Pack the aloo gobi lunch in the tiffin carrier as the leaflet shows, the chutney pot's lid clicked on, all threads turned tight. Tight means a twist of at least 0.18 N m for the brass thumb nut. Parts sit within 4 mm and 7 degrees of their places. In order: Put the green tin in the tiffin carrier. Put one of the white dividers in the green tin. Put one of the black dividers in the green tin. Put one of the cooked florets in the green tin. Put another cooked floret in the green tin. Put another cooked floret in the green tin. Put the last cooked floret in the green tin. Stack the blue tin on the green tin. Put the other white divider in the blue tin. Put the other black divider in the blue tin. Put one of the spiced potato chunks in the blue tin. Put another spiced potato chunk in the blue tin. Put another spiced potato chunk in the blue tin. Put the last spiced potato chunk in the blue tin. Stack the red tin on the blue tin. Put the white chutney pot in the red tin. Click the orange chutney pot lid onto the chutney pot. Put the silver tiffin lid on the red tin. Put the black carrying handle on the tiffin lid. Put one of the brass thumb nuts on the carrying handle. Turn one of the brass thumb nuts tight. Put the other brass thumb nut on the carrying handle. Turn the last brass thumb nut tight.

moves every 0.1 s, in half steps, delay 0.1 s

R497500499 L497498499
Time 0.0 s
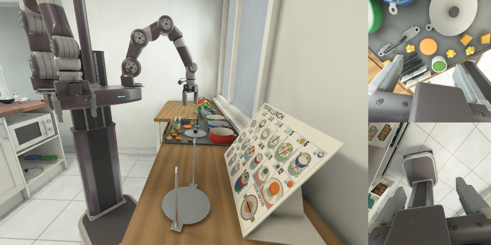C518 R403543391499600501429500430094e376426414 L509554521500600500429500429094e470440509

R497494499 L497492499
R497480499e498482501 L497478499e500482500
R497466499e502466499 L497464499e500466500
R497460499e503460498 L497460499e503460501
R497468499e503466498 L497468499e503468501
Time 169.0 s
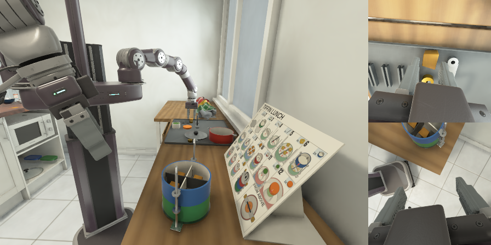C518 R457536324530593520554501416094e402442353 L512592565499600500599500486038e482490521

L496508498
hold
hold
hold
L498498501500500500486
hold
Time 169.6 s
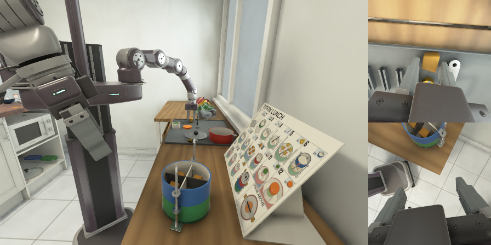C518 R457536323530593520554501416094e402442353 L512594565500600500599500486038e482492521

hold
hold
L499498498500500500497
L499498498500500500497
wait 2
L495466489500504500500
L495436475500510500500
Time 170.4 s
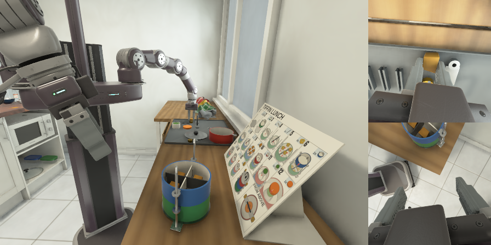C518 R457536323530593520554501416094e402442353 L512594565499600500599501486026e482493521

L490436446500522500500
L486450415500534500500
L484466398500542500500
L483480393498544501500
L482486391497546502500
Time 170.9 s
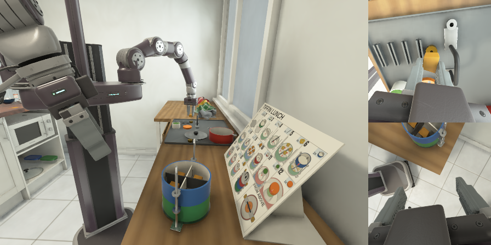C518 R457536323530593520554501416094e402442353 L510581548500600501593500463026e483468514

L481488390498546501500
L482488391498544501500
L482488391497544499500
L481488394497544499500
L480488393498546501500
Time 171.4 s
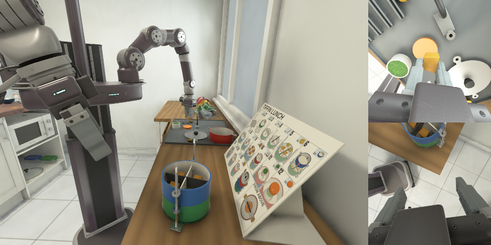C518 R457536323530593520554501416094e402442353 L506578519500600501569501427026e487455501

L482488391498546501500
L482488391498546501500
Re500502500 L482488391498544501500e526480434
L482488391497544499500
L479488391498546501500
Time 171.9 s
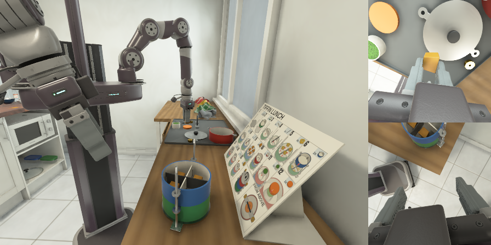C518 R457536323530593520554501416094e402442353 L502575490500600501533501405026e491448484

L477490392500546500500
L476490393500544500500
L477490395500544500500
L480488393500546500500
L480488393498546501500
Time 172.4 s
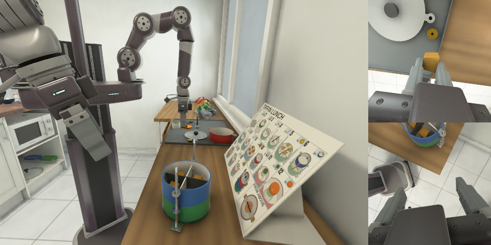C518 R457536323530593520554501416094e402442354 L497572461500600501491501400026e493444459

L483488393497546499500
L484486395497544499500
L483486393497546499500
L483486396498544501500
L485486392498544501500
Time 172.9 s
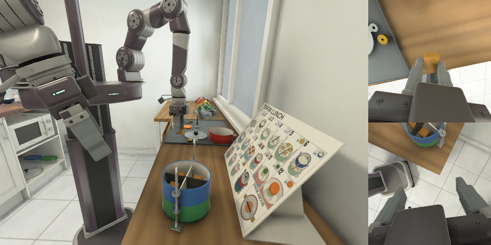C518 R457536323530593520554501416094e402442354 L493569431500600501450501413026e487442433

L486486394500546500500
L485486392499546498500
L482486391497544499500
L485488392498544501500
L492488392498546501500
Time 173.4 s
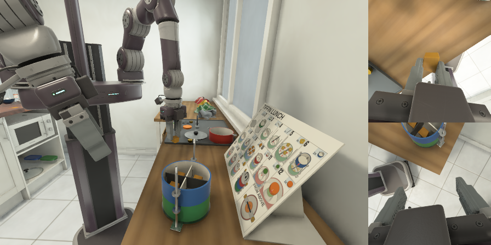C518 R457536323530593520554501416094e402442354 L489566403500600501419501441026e475441415

L503488394498548501500
L515486393498548501500
L527486397497546499500
L538488399497546499500
L547488403497546499500
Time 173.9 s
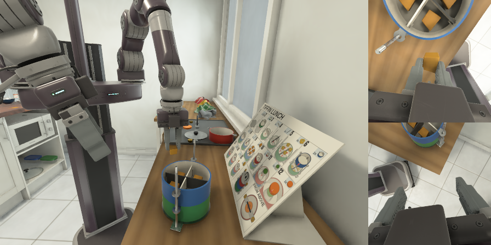C518 R457536323530593520554501416094e401442354 L492563373500600501402500482026e470446403

L551488408498544501500
L551492412497544499500
L547500420497540499500
L531514445499526498500
L515522473499514498500
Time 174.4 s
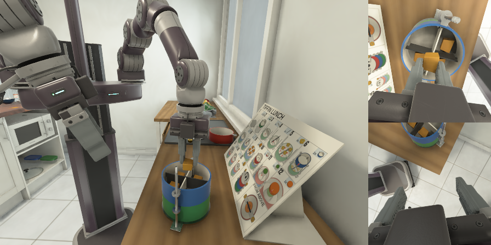C518 R457536323530593520554501416094e401442354 L505561348499600501403499523026e475461394

L506516491
hold
hold
L498498501
L498502501
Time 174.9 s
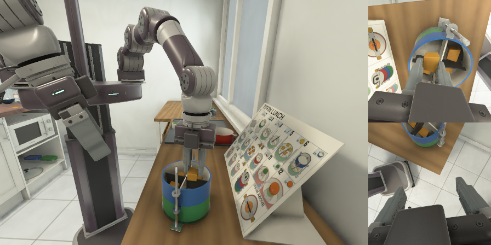C518 R457536323530593520554501416094e401442354 L508565345500600501404500529026e476467392

L498516501499500498500
L498532501
L498540501
L498540501
L499536503
